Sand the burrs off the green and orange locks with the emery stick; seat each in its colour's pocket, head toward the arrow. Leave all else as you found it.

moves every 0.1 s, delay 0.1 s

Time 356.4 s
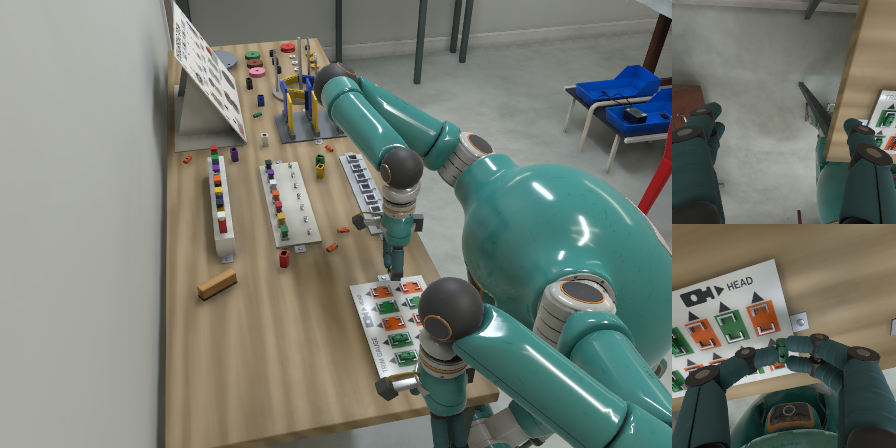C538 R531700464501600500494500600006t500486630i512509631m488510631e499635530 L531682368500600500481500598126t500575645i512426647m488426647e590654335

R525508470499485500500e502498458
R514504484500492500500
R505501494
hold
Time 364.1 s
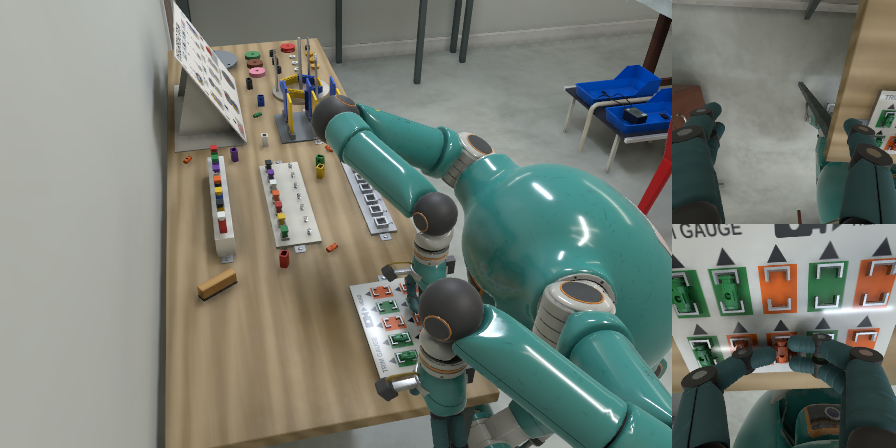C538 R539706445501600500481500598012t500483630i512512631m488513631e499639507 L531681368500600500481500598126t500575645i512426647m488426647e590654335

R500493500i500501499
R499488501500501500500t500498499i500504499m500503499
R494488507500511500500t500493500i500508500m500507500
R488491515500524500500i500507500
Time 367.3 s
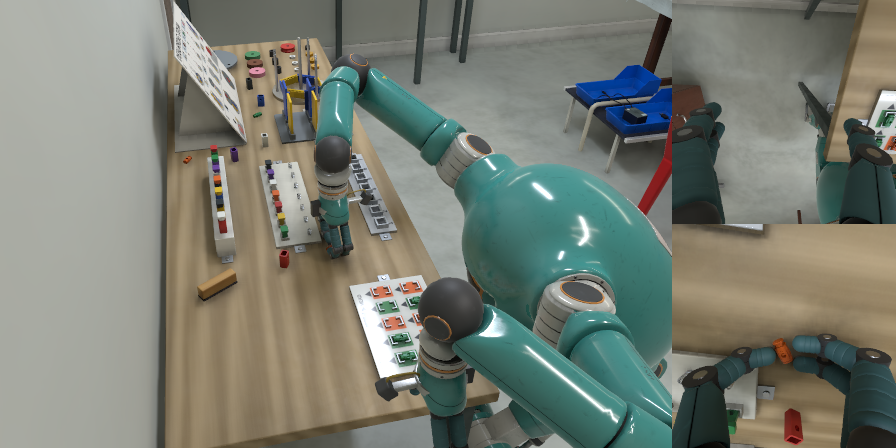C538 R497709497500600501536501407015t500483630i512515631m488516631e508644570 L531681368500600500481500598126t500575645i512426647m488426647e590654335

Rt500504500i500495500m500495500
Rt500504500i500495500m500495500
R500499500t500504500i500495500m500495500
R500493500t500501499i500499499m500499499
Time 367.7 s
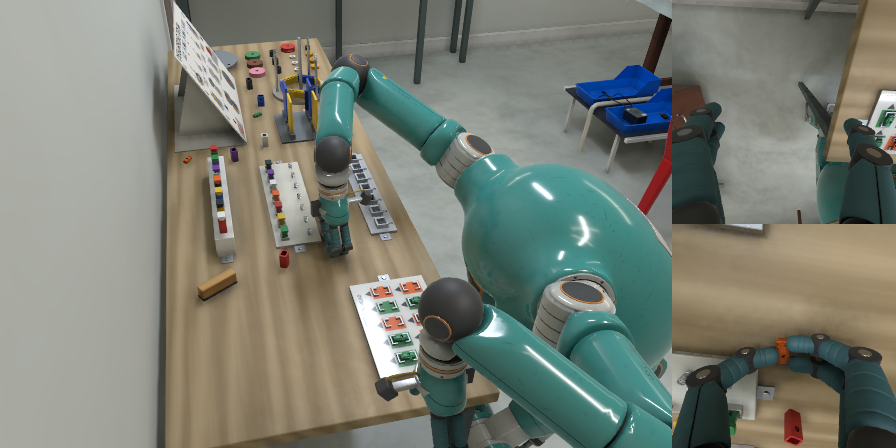C538 R497709497500600501536501407007t500486630i512510631m488510631e508644570 L531681368500600500481500598126t500575645i512426647m488426647e590654335

R501487499500498500500t500504496i500497497m500497497
R504487492500488500500t500507494i500495496m500495496
R508490484500476500500t500508494i500494496
R511491476500464499500i500493497m500494497e491492480
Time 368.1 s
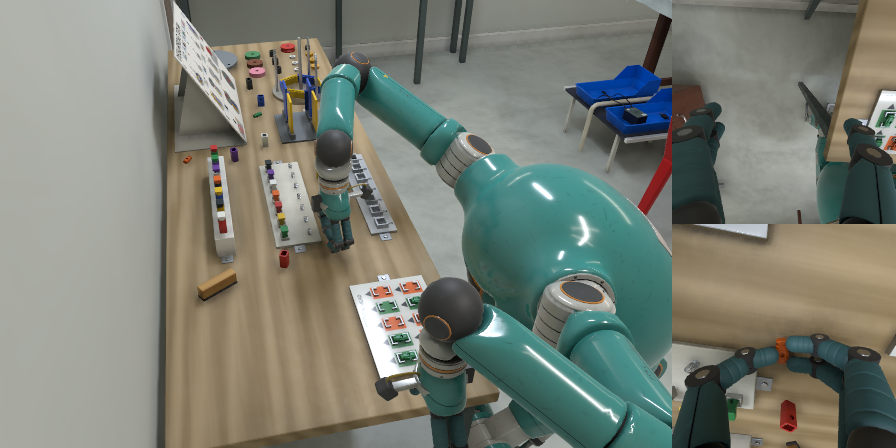C538 R498705496500600501543500410007t500486630i512510631m488510630e508643569 L531681368500600500481500598126t500575645i512426647m488426647e590654335

R514490472500456499500
R516489469500452500500
R516491469499452500500i500493496
R515493469499452499500
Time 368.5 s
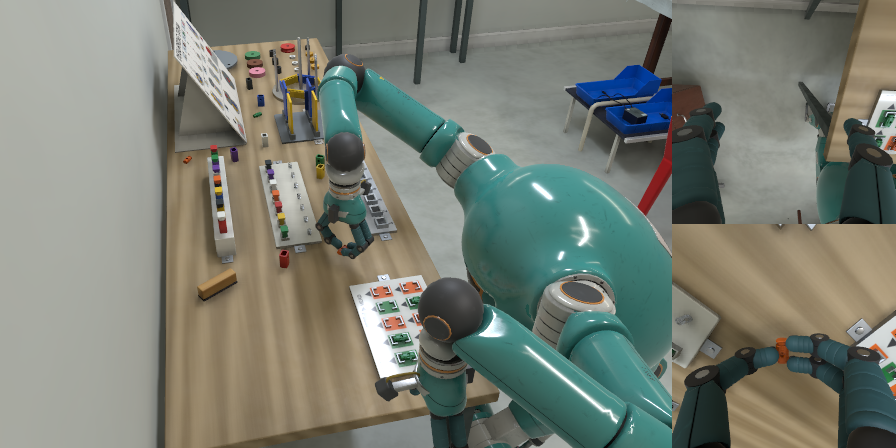C538 R504701484500600500587500451007t500486630i512510631m488510631e504640558 L531681368500600500481500598126t500575645i512426647m488426647e590654335

R515494469500452500500e489498467
R516496469500451500500e490499466
R516497469500451500500e491501465
R516500469500452500500
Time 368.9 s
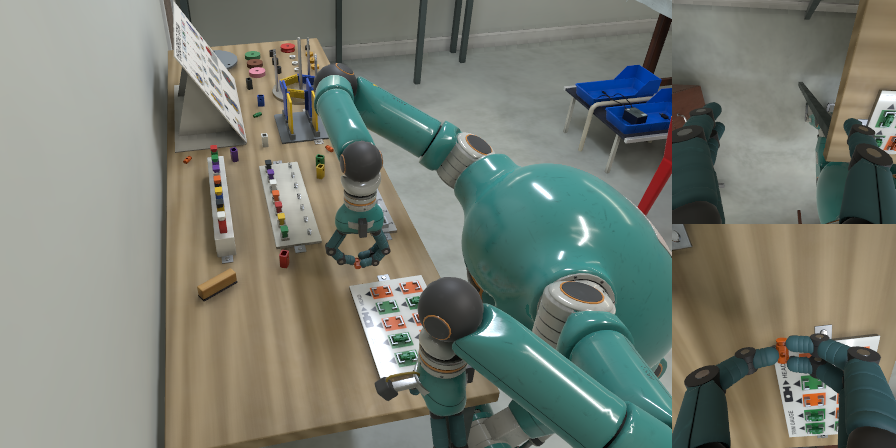C538 R510698471500600500598500521007t500486630i512510631m488510631e499640544 L531681368500600500481500598126t500575645i512426647m488426647e590654335

R516502469499452500500
R516504469499451500500
R515505469500451500500
R516507469500452500500e497510463
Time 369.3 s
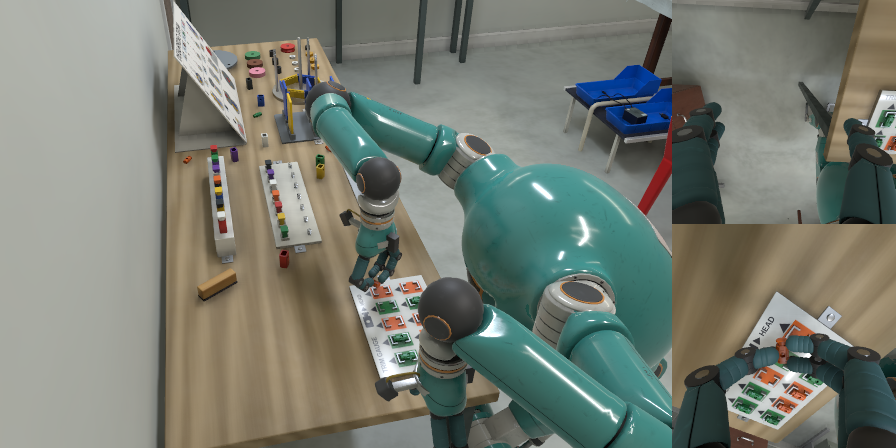C538 R518699456501600500552500585007t500486630i512510631m488510631e494644524 L531681368500600500481500598126t500575645i512426647m488426647e590654335

R515508470500453500500
R513507475499459500500
R510506481499469500500
R506503489500483500500
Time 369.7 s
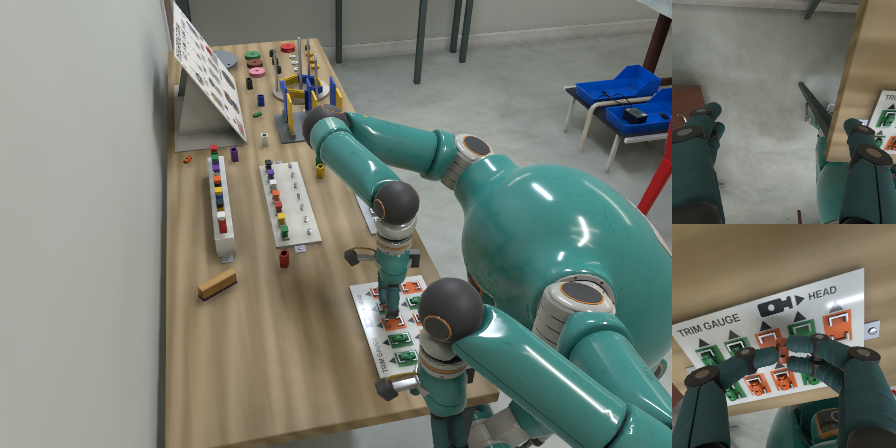C538 R524701445501600500496500600007t500486630i512510631m488510631e494648513 L531682368500600500481500598126t500575645i512426647m488426647e590654335

R502501496500494500500
hold
hold
hold
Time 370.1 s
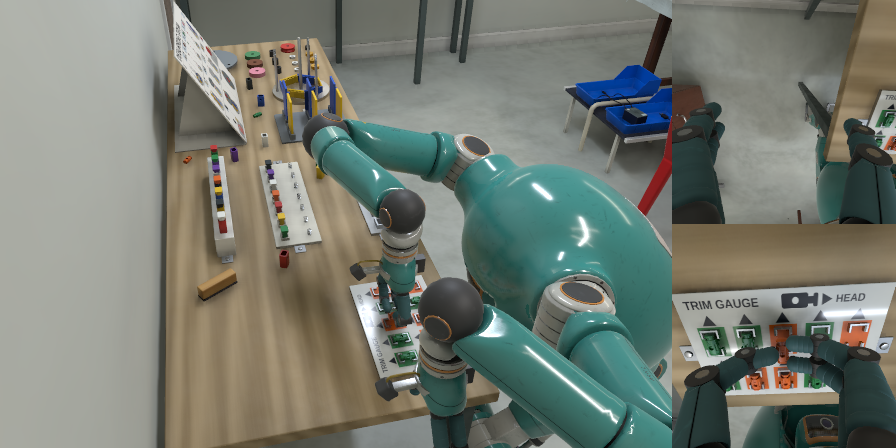C538 R525702442501600500481500598007t500486630i512510631m488510631e494649510 L531681368500600500481500598126t500575645i512426647m488426647e590654335

hold
R499506500
R499512501500500501500t500506497i500494497m500495498
R499511501t500502499i500498499m500498499
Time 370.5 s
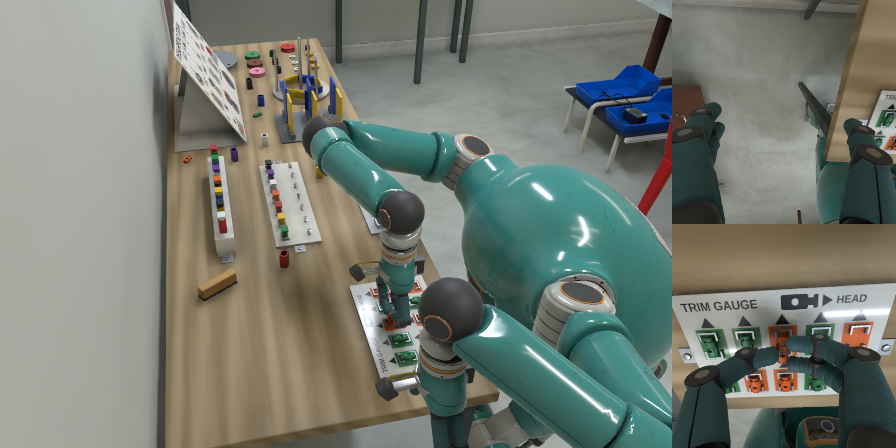C538 R525704442501600500481500598007t500486630i512510631m488510631e494650510 L531681368500600500481500598126t500575645i512426647m488426647e590654335

R500505500t500499500i500501500m500501500
Rt500498500i500503500m500503500
Rt500496500i500504500m500504500
R500500500t500498500i500505500m500504500
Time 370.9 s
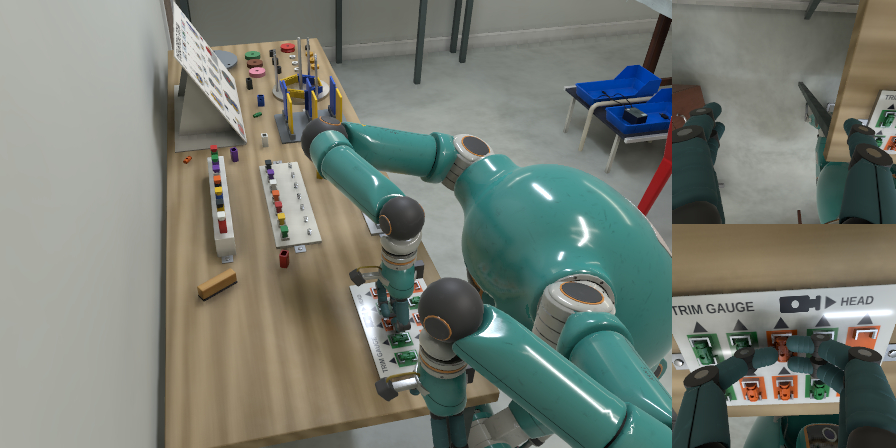C538 R525706442500600500481500598009t500485630i512511631m488511631e494651510 L531681368500600500481500598126t500575645i512426647m488426647e590654335

Ri500503500
R500499500
R500493500
R499487502t500497500i500504500m500504500
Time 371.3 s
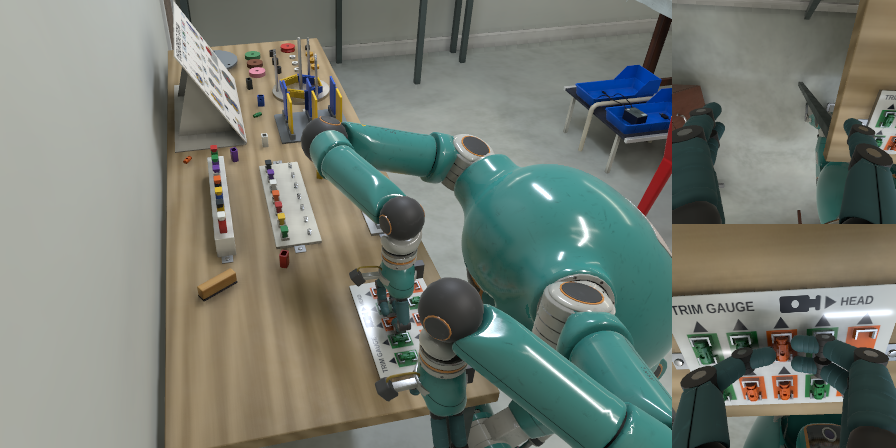C538 R525706443500600500481500598014t500484630i512515631m488514631e494651510 L531682368500600500481500598126t500575645i512426647m488426647e590654335

R494484512t500493500i500507500m500508500
R488484525m500507500
R482484539500504500500e497494544
R477484550501508500500e500493555
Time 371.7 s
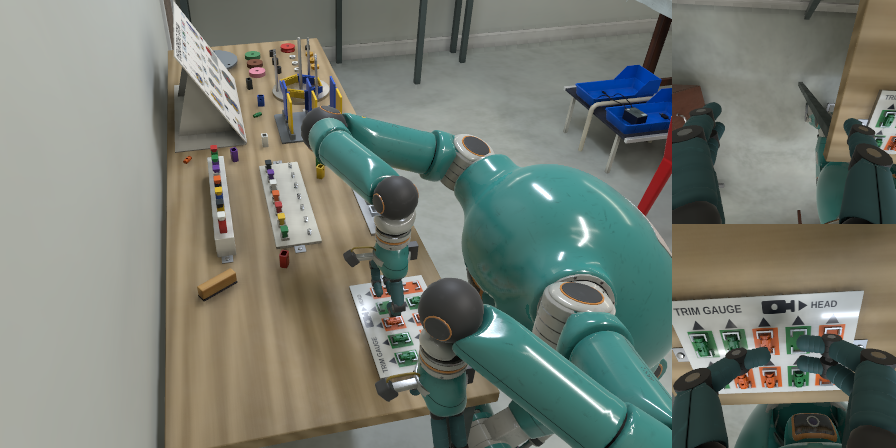C538 R521699450500600500482500598026t500478630i512521631m488521631e493649516 L531682368500600500481500598126t500575645i512426647m488426647e590654334

R474487556501511500500e503498562
R473491557501511499500e507503564
R473494558501511500500e513503565
R475496559501511500500
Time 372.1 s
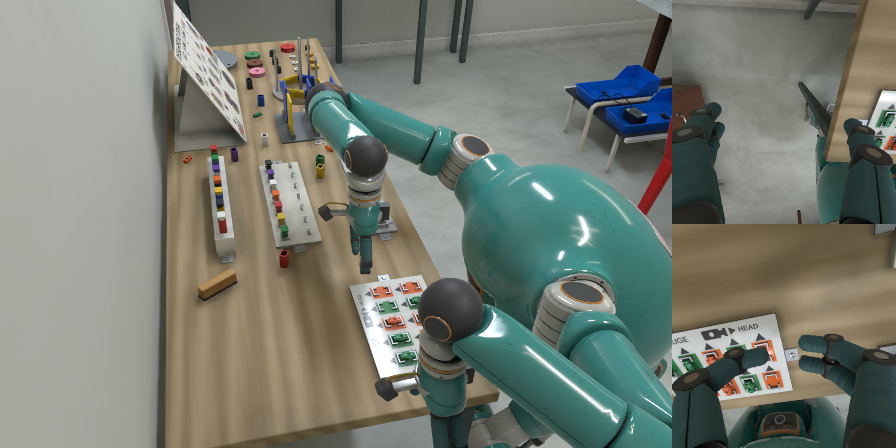C538 R510694474501600500497500600028t500476630i512522631m488522631e494648542 L531682368500600500481500598126t500575645i512426647m488426647e590654335

R477497560501511500500
R479498561501511500500
R481498562501511500500
R483498563501511500500
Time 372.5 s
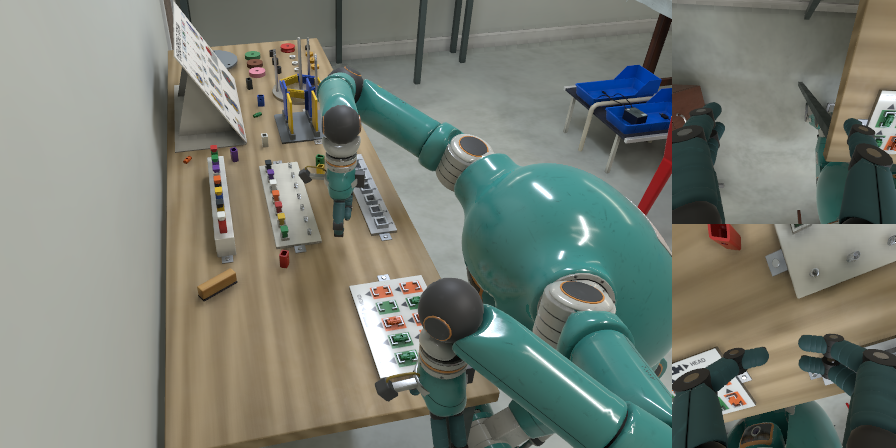C538 R501693500501600500513500599028t500476630i512522631m488522631e504651569 L531682368500600500481500598126t500575645i512426647m488426647e590653335

R486499563501511500500
R488500564501511500500
R491500564501511500500
R493500564501511500500
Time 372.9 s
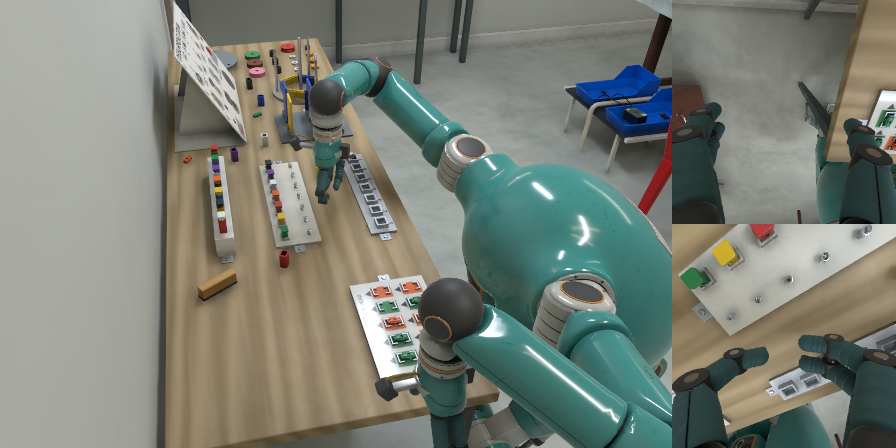C538 R495693527501600500530500596028t500476630i512522631m488522631e523654589 L531682368500600500481500598126t500575645i512426647m488426647e590653335

R496500565501511500500
R498501565501511500500e549502520
R500501565501511500500e545505516
R502501564501511500500
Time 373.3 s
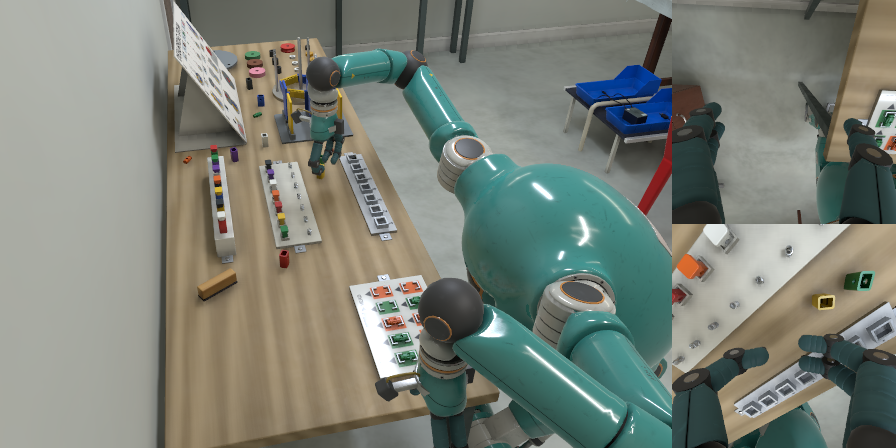C538 R494693555501600500545499589028t500476630i512522631m488522631e545655601 L531682368500600500481500598126t500575645i512426647m488426647e590654335

R503503564501510500500
R503507564501508500500
R502513561
R502518557e520503502
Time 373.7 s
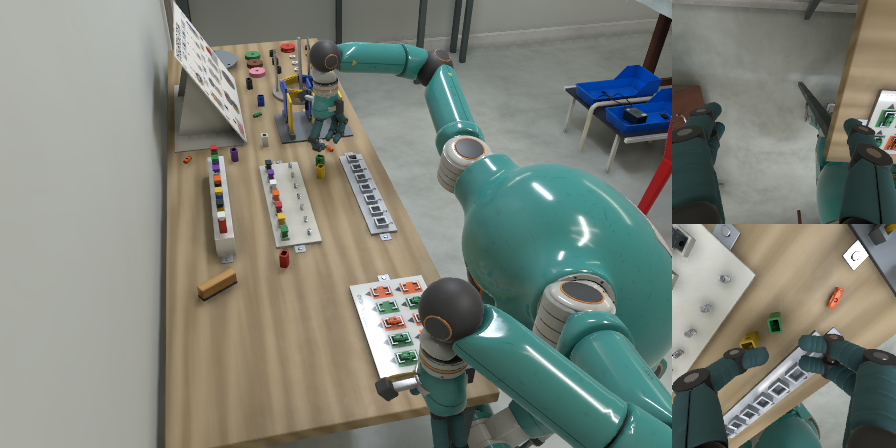C538 R495695582501600500556499583028t500476630i512522631m488522631e561655604 L531681368500600500481500598126t500575645i512426647m488426647e590654335

R501519544
R501518530
R500511516501500500500
R500504505
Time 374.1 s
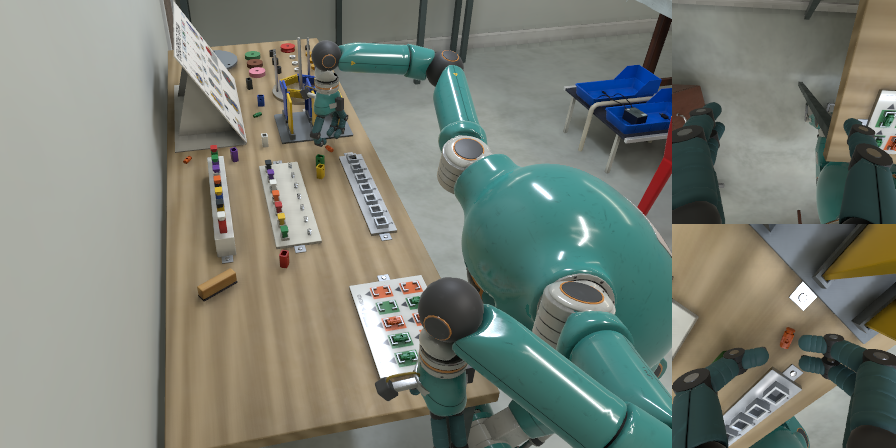C538 R496703599501600500556499583028t500476630i512522631m488522631e567656605 L531681368500600500481500598126t500575645i512426647m488426647e590654335

hold
hold
R501508500500501500500
R501515500t500506500i500495500m500496500
